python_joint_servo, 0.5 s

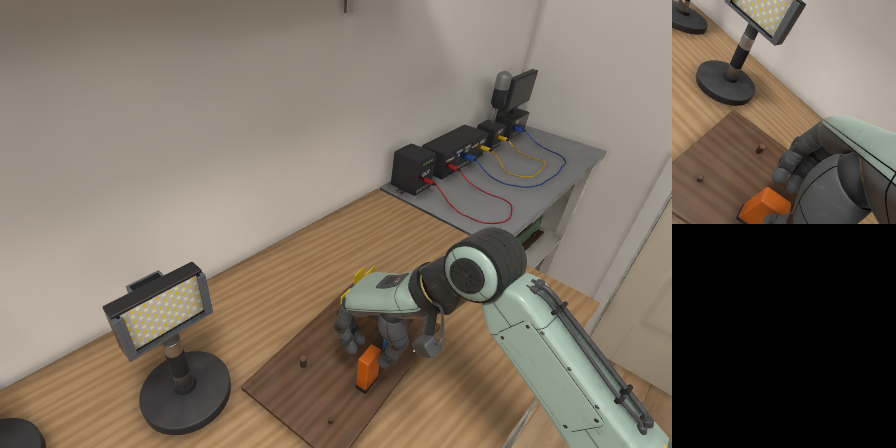R joints 17 -3 123 8 -84 -12, 521 -81 99, -1 0 -100, 100 -5 -1, 34, tips 19 30 149, 31 83 150, 8 83 150, -13 48 79. Torso joints 769. Base. Camera 336 297 641, 45 -67 -59, -82 -58 3
arm.servo_j([0.288, -0.054, 2.139, 0.142, -1.461, -0.210])
arm.gripper.move(0.034)
arm.move_thumb(0.019, 0.030, 0.149)
arm.move_index(0.031, 0.083, 0.150)
arm.move_middle(0.008, 0.083, 0.150)
arm.move_ring(-0.013, 0.048, 0.079)
torso.move(0.769)
base.move(0.000, 0.000, 0.000)

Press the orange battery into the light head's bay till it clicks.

arm.servo_j([0.287, -0.072, 2.114, 0.142, -1.413, -0.216])
arm.move_thumb(0.020, 0.030, 0.148)
